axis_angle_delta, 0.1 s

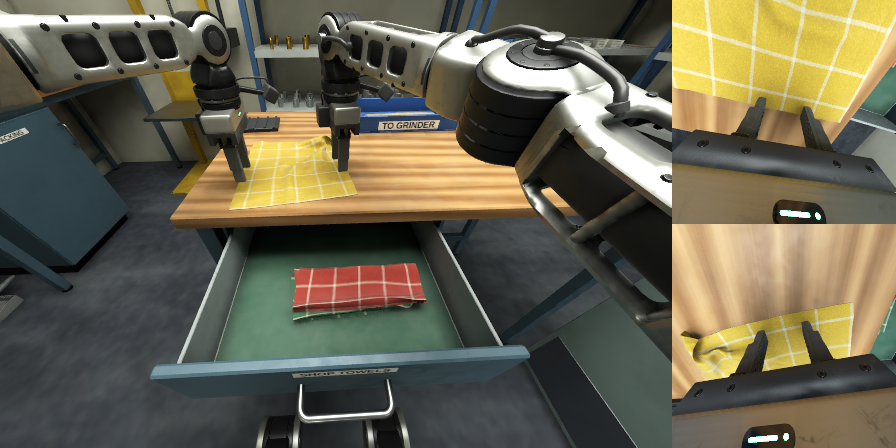R 585 -35 880, 0 0 -100, -98 -18 0, 49. L 553 171 881, 0 0 -100, -100 -9 0, 49. Base. Head -3 43. Camera 123 -4 1115, 73 -4 -68, -5 -100 0

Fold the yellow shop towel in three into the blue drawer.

right position: 0.0 0.0 -0.9
left position: 0.1 -0.1 -0.9
base: 0.0 0.0 0.0
head: 0.1 0.0
